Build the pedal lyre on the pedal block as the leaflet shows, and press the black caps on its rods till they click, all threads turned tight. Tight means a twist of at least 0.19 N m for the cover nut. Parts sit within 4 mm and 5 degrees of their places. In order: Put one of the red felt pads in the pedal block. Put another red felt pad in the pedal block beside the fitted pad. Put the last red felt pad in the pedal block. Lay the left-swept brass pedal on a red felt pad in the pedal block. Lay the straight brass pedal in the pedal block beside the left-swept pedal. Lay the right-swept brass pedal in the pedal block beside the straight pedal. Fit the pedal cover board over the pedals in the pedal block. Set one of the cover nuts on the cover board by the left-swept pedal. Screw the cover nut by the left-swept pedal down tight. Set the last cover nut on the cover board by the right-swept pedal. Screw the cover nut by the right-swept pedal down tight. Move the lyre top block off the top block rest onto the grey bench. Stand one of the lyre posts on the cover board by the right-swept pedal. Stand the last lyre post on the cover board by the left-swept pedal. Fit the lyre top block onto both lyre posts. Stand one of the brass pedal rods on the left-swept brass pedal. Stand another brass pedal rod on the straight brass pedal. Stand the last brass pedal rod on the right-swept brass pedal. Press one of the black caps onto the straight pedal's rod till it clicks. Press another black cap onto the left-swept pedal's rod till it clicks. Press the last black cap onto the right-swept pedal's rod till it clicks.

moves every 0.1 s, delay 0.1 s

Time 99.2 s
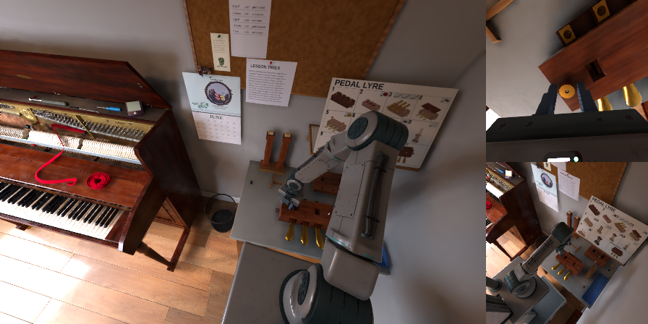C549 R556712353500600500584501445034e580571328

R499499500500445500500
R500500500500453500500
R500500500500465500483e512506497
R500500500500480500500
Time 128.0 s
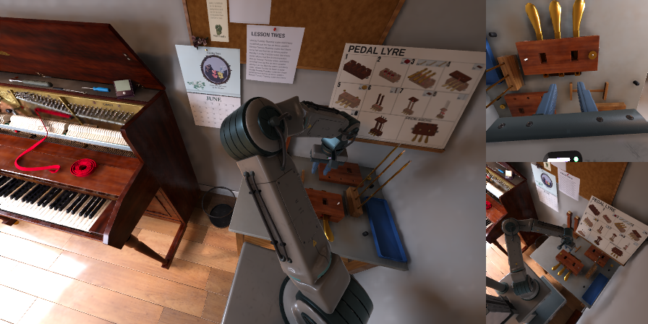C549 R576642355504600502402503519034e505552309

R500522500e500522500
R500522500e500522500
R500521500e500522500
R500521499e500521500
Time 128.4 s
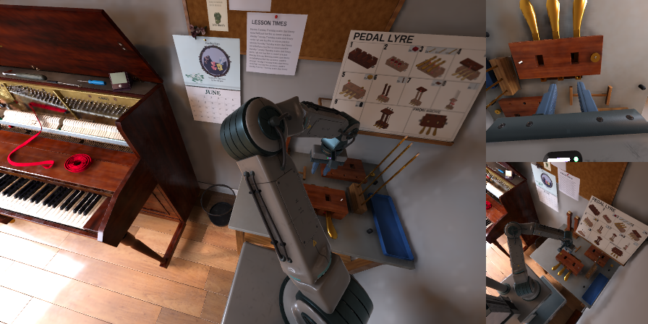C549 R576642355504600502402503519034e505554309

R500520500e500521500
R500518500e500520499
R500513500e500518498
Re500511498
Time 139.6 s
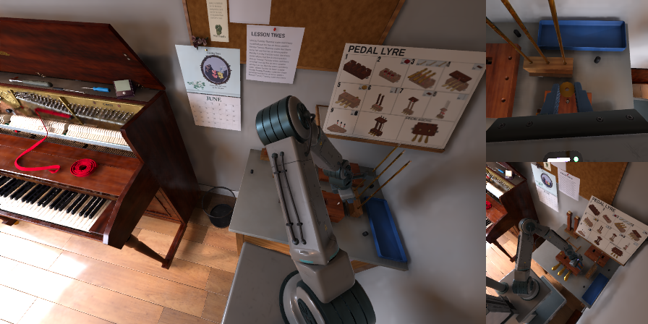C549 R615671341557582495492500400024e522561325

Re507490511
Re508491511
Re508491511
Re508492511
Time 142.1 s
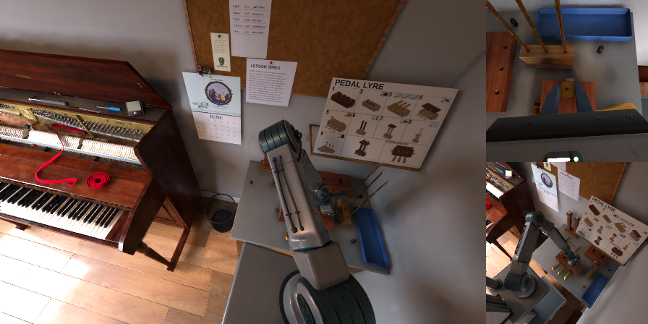C549 R610706342557582495492500400024e526586340

hold
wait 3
R500500500
R500502500
R500504500
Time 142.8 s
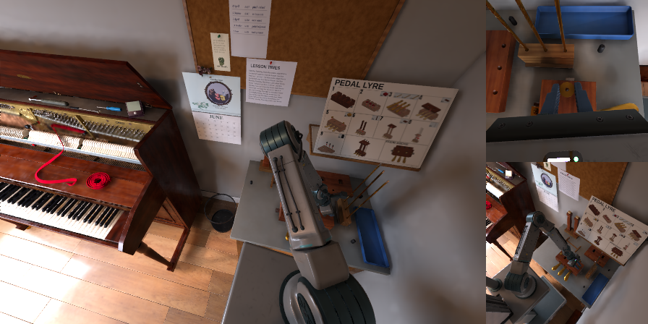C549 R610707342557582495491500400024e527587340

R501504500
R501504500
R500500500
hold
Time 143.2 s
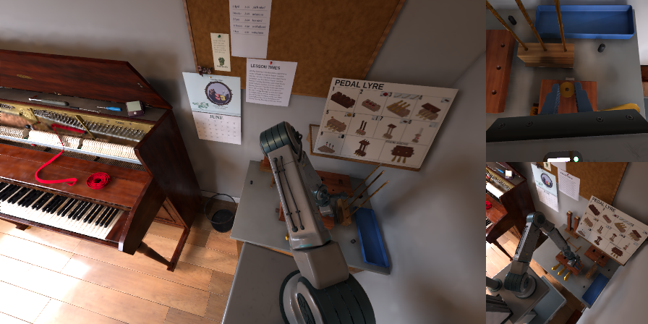C549 R610708342558582495491500400024e527588340

hold
hold
hold
hold
hold
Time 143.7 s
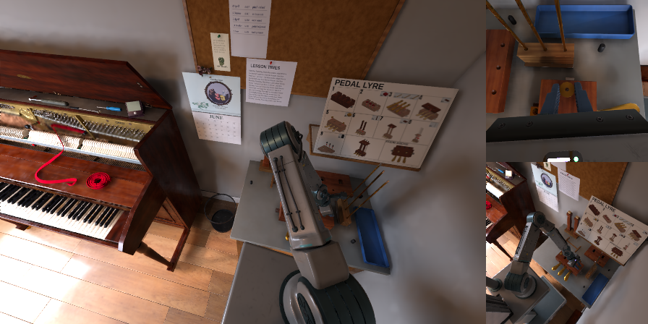C549 R610708342557582495491500400024e527587340

R500501500
R501502500
R501503500
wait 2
R500503500
hold
R501502501
hold
R501503500
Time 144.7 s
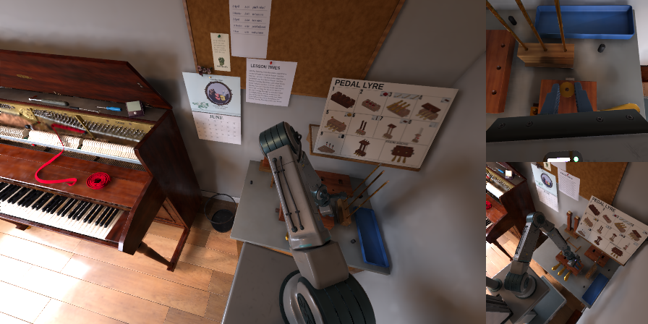C549 R610708342558582495491500400024e527588340

R502503499
R501502499
hold
R500503499
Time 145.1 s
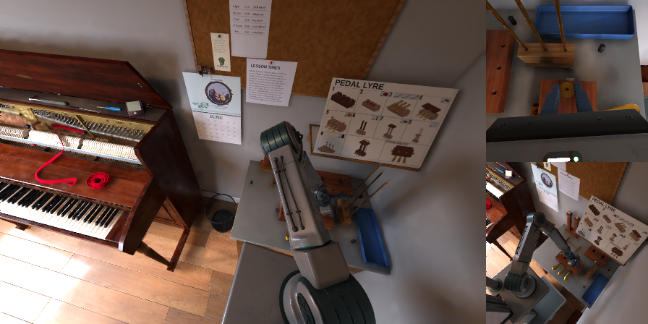C549 R610708342558582495492500400024e527587340

R499503498
R498502499
R498503500499500501500
hold
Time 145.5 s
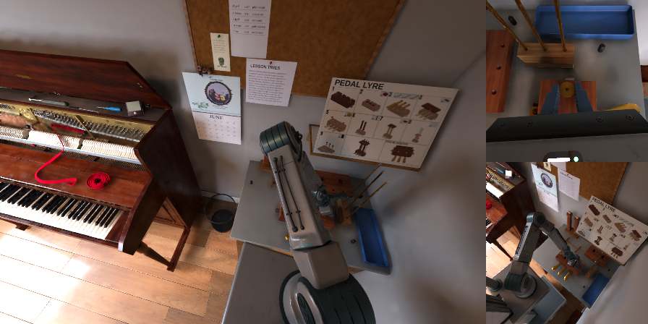C549 R610708342557582495492500400024e527587340

R500501499
R500500499
R500501499
R500502500
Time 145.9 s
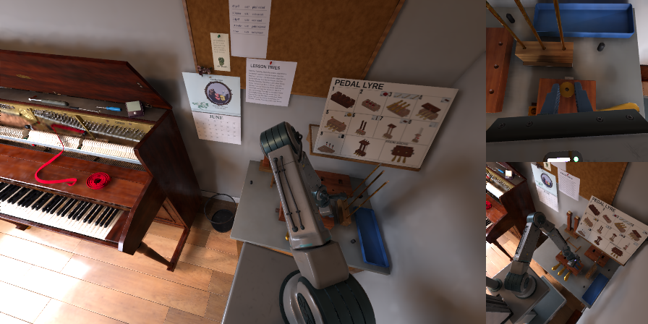C549 R610709342557582495492500400024e527588340

R500503500
R500503500
R500503500
R500503500
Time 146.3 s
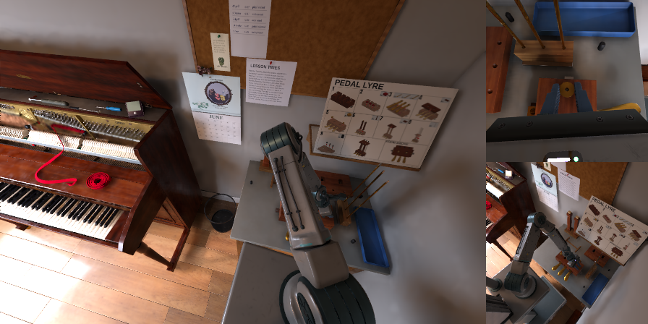C549 R610710342557582495492500400024e527589341

R500503500
R500503500
R500504500
hold
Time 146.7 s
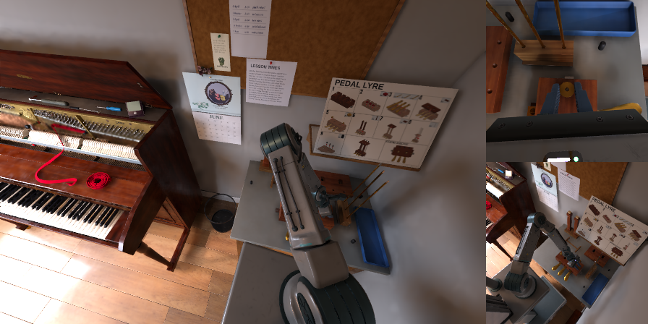C549 R610710342557582495492500400024e527589341

hold
R500503500
hold
R500503500500500500500
R500500500
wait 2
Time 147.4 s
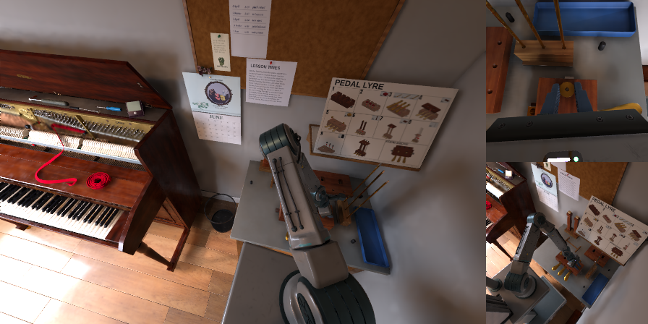C549 R610710342558581495491500400024e527590341

hold
hold
R500500500500500500512
hold
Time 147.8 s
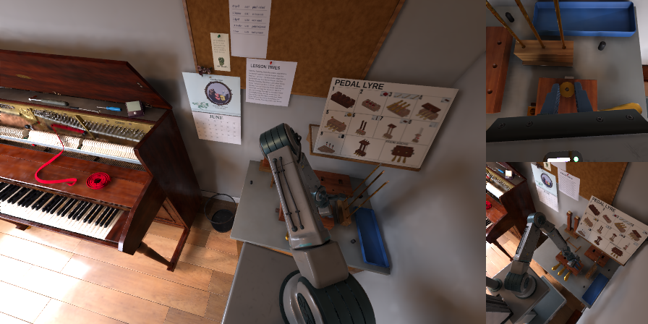C549 R610710342558582495491500400025e527590341

hold
R500499500501501502500
R500497500502504504500
R501498499503507508500
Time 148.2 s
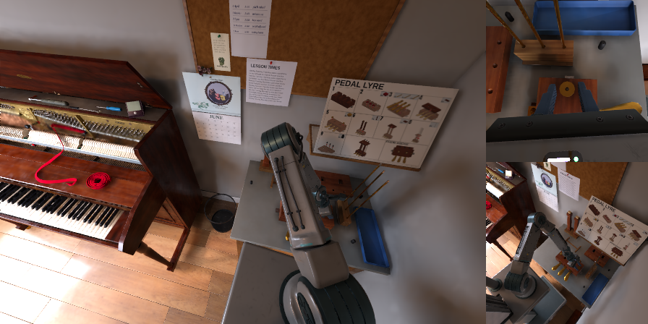C549 R610710342556583495490500400036e528589341

R500500499504510512500
R500502500505512514500
R500502500505513515500
R499501500505512515500
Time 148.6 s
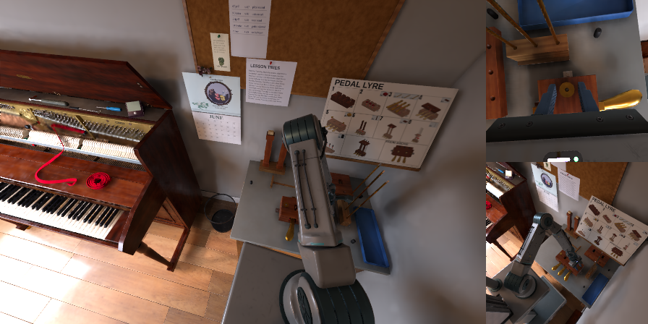C549 R609710342541591493475503403036e541581340

R499501500506512515500
R499501500506513515500
R499501500505513515500
R499501501505512514500e537493488
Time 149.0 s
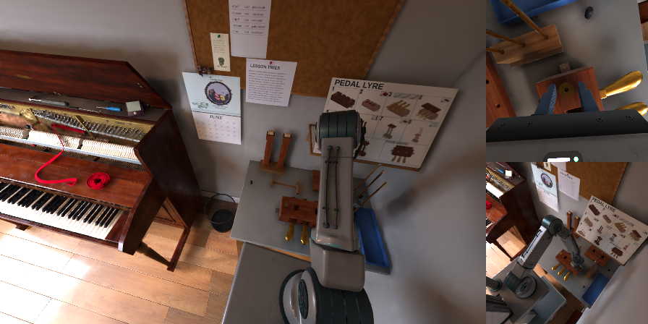C549 R609711342520598495458504410036e561573335

R499501501505512514500
R499501500504509511500
R500501500503506508500
R499501500502503504500
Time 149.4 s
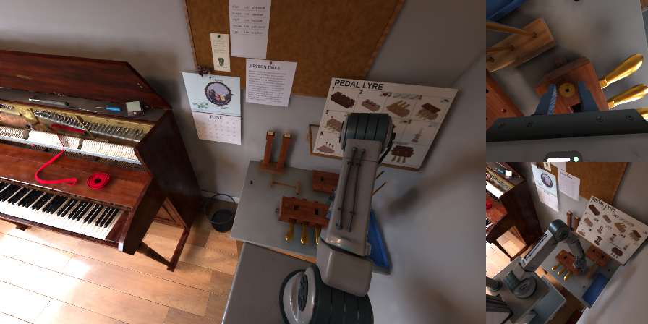C549 R609711342502600499445500417036e574571331

hold
R500500500
hold
hold
Re504500498
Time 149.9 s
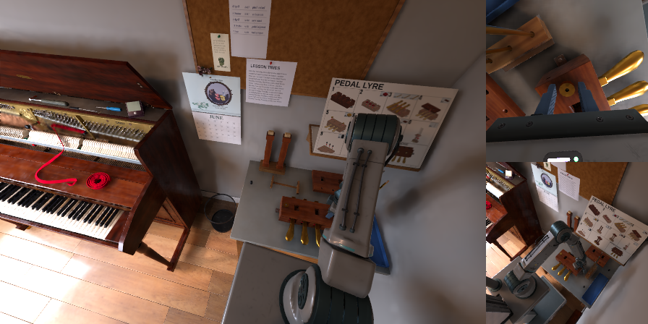C549 R609711342500600500443500418036e578571329

Re510498494
Re515497491
R500500499e516497490
Re515497491
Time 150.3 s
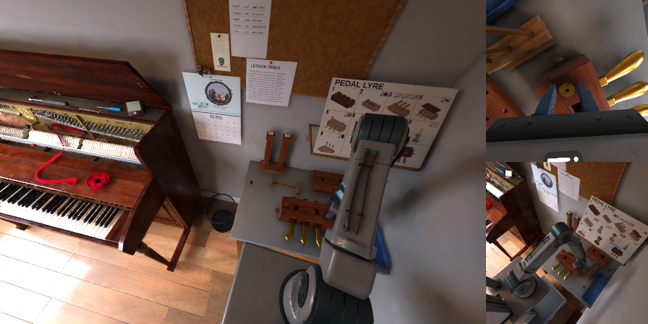C549 R609711342500600500443500418036e581570327

R500500500e511498493
Re506499496
hold
hold
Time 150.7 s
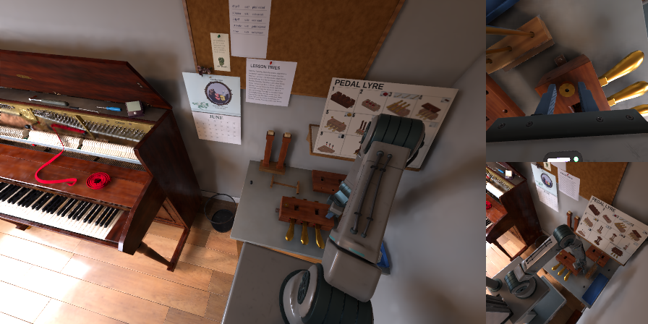C549 R609711342500600500443500418036e586569324

R500500500500500500481
hold
R500500500
hold
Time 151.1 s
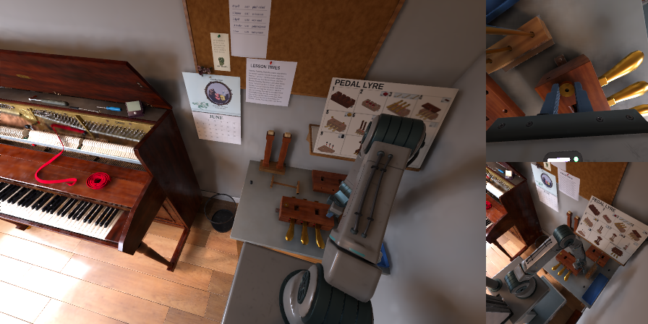C549 R609711342500600500443500418025e586569324

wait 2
R500500500500512500500
R500500500500526500500
R500500500499541500500
R500500500499551500500
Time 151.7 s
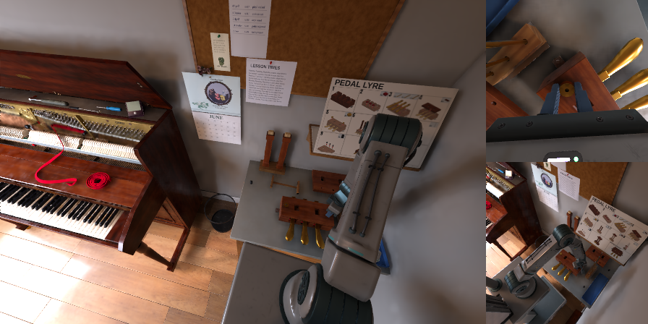C549 R609711342500600500425500434025e585569325

R500500500500556500500
R500500500500556500500e480505512
R500500500499556500500
R500500500499556500500
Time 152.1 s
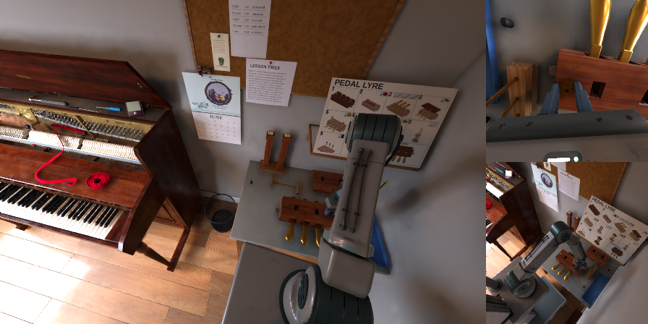C549 R609711342500600500401500516025e575572330

R499500500500557500500
R499500500500557499500e478509511
R499500500499556499500
R499500500499556500500
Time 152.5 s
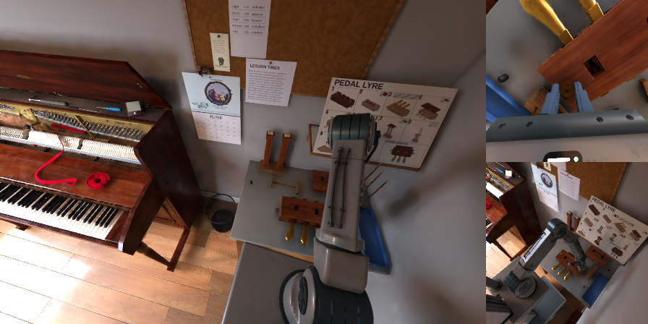C549 R609711342500600500435500576025e569574334

R499500500500557500500
R499500500500557500500e483511508
R499500500500556500500
R499500500499556500500
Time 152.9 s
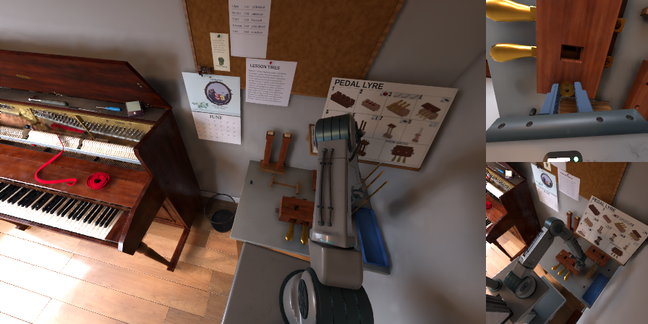C549 R609711342500600500510500599024e562578337

R499500500499557500500
R499500501500555500500e488508505
R499500501500547500500
R499500501500533500510
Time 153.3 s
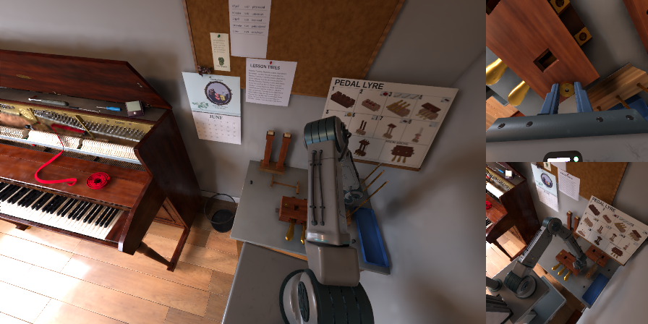C549 R609711342500600500577500564024e557582340

R499500501500508500500
R500500500500482500500
R501500499500461500500e507496498
R501500499500449500500
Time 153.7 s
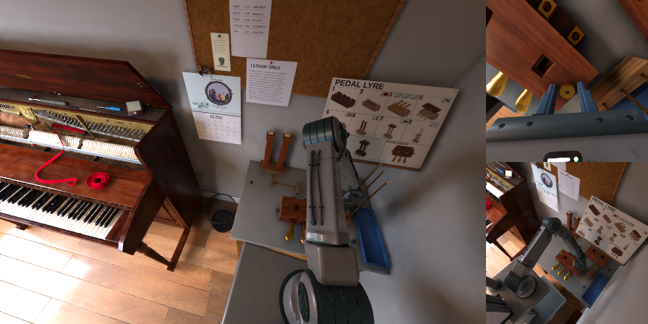C549 R609711342500600500572500569034e557582340

R500500500500444500500
R501500500500444501500e512492495
R500500500500443501500
R500500500500443501500
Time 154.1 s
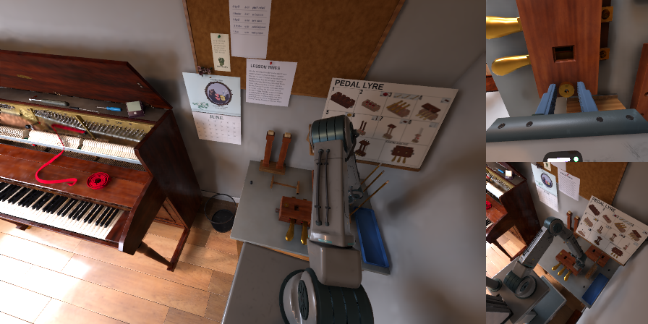C549 R609712342500600500511501599034e560580338

R500500500501443500500e515491493
R500500499501443500500
R499500500500443500500
R500500500500444500500
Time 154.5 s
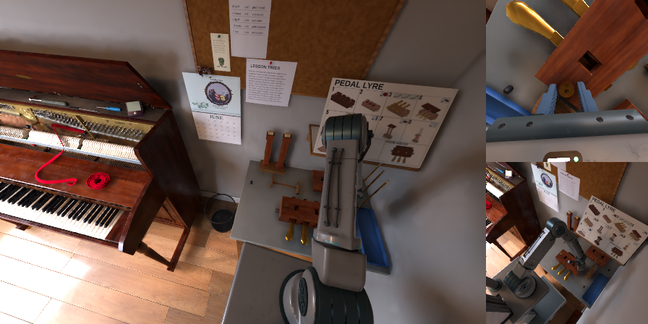C549 R609712342500600500436500576034e567576335

R500500500500444501500
R500499499500443501500e519492489
R500500500500443500500
R500500500500443500500
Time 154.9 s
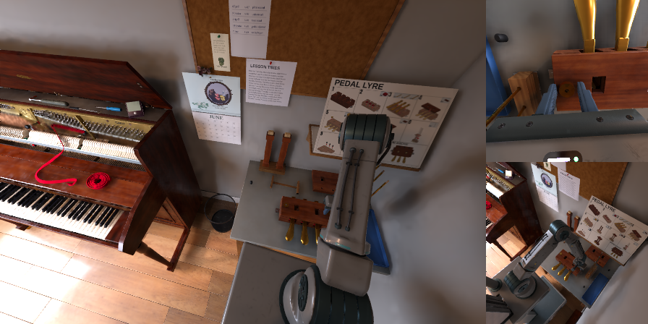C549 R609711342500600500400500506034e575572331

R500500500500444500500
R500500500501445501500
R500500500501454501500e514497491
R500500500500467500483
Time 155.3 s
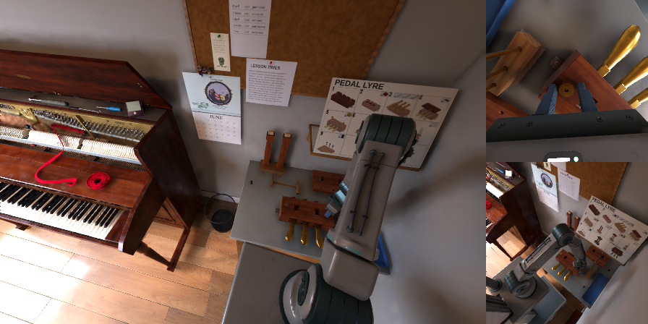C549 R609712342499600500425500434034e583570326

R499500500500493500500
R499500500500518500500
R499500500500539500500
R500500500499551500494
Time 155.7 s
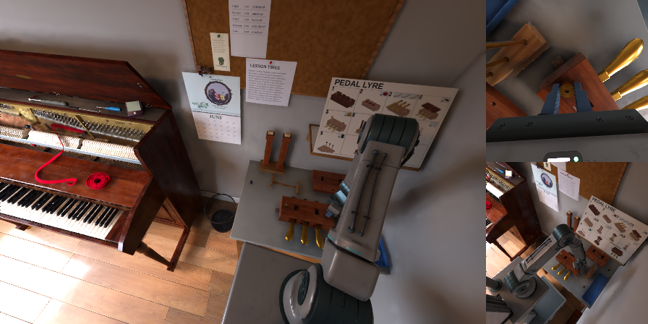C549 R609711342500600500426500433023e584570325

R500500500500557500500
R500500500500557499500e478506513
R500500500499557500500
R500500500499557500500
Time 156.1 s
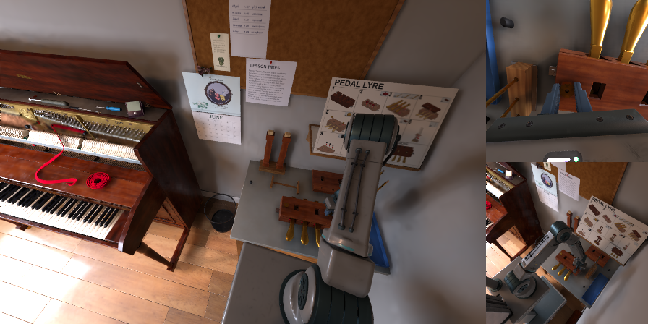C549 R609712342500600500400500506023e577572330

R500500501500557500500
R500500501500556499500
R500500501499556499500e478510511
R500500500500557500500
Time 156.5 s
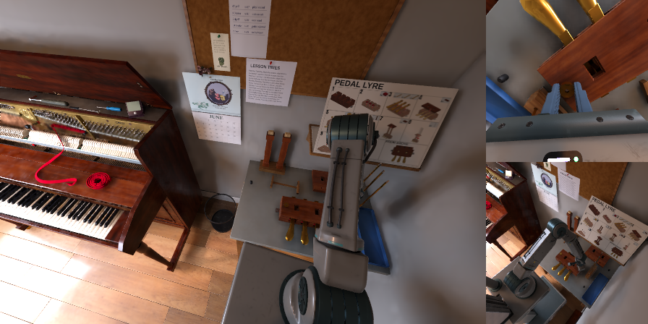C549 R609712342500600500435500576023e569575334

R500500500500557500500e481510509
R500500500499556499500
R500500500499556499500
R500500500500557500500
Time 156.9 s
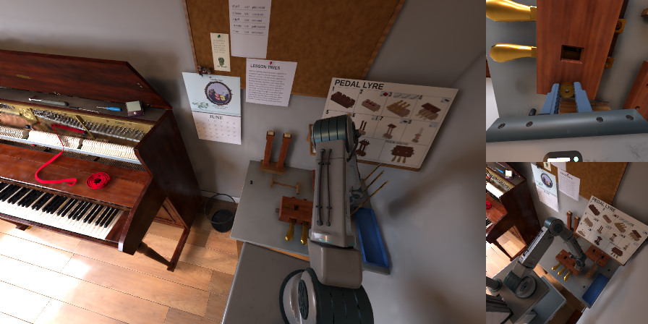C549 R609712342500600500510500600023e561579338

R500500500500557500500e487509505
R500500500500555500500
R500500500499547500500
R500500500499536500511
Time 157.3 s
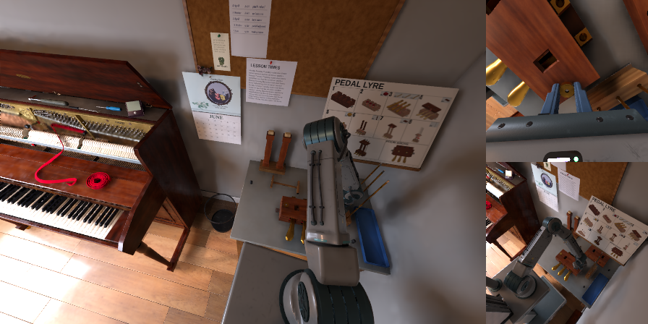C549 R609712342500600500577500564023e557583340

R500500500500520500500
R500500500500508500500
hold
hold
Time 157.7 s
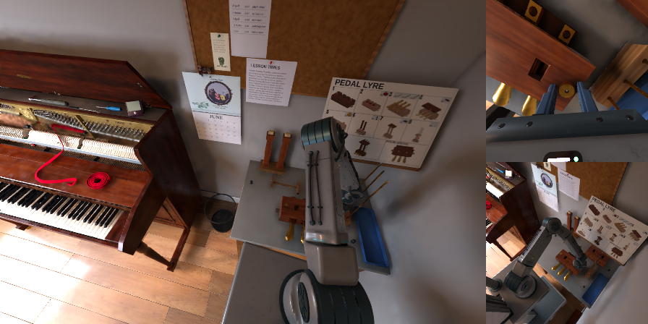C549 R609711342500600500591500542034e555584340

hold
R500500500500487500500e500499500
R500500500500473500500
R500500500500459500500e505495498
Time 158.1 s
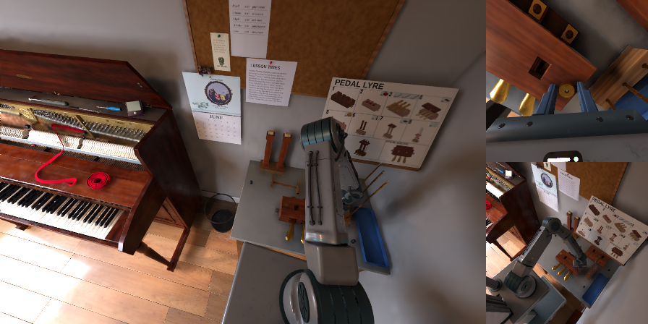C549 R609712342500600500585500552034e555584340

R500500500500450500500
R500500500500445500500e510492496
R500499500500443501500
R500499500500443501500e513491494
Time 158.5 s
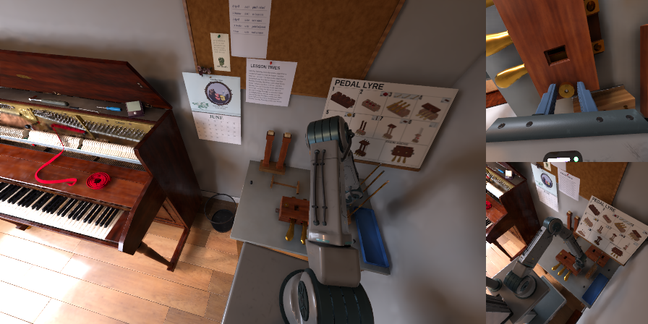C549 R609712342500600499521501598034e560580339

R500500500501443500500e513492494
R499500500501443500500
R500500499500443500500
R501500499500443501500
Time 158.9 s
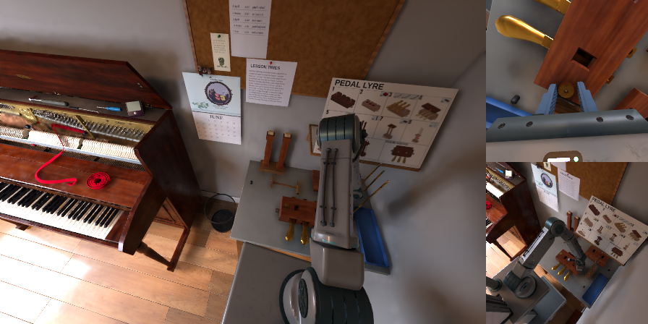C549 R609712342500600500444500583034e566577336

R500500500500443501500e518492491
R500500500500444500500
R499500500500444500500
R500500500500444500500
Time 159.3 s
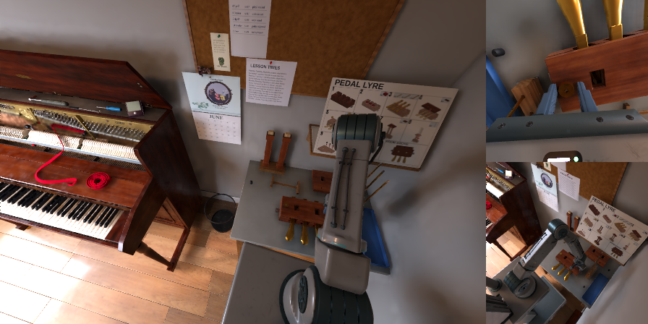C549 R609712342500600500404500527034e572574333

R501500500500443501500e519493489
R501499500501443500500
R500500499501445500500
R500500500500454500500
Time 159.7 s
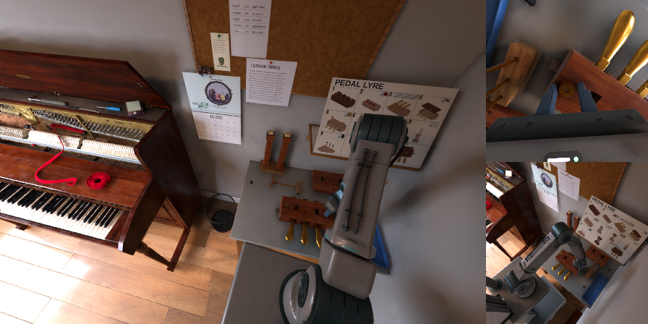C549 R609712342500600500414500449034e580571328

R500500500500467500483e506499497
R499500501500493500500
R500500499500518500500
R500500500500539500500
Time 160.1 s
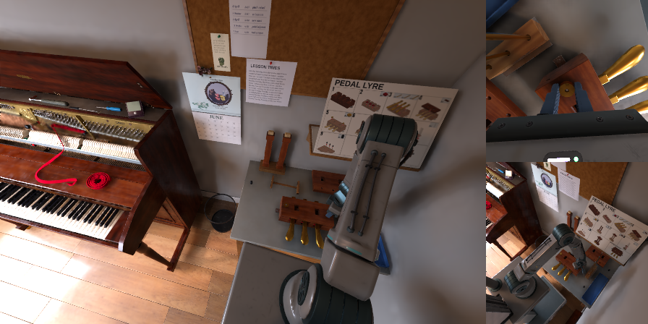C549 R609712342500600500434500425025e584570326

R500500500500551500500
R500500500499556500500
R500500500499557500500
R500500499500557500500e477508513
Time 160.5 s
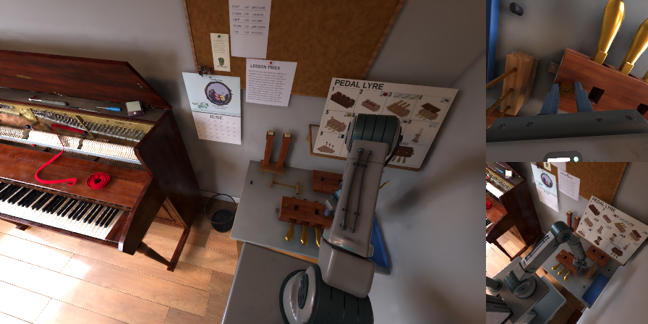C549 R609712342500600500401500486025e578572329

R500500499500557500500
R499500499499556500500
R499500500499556500500
R499500500499557500500
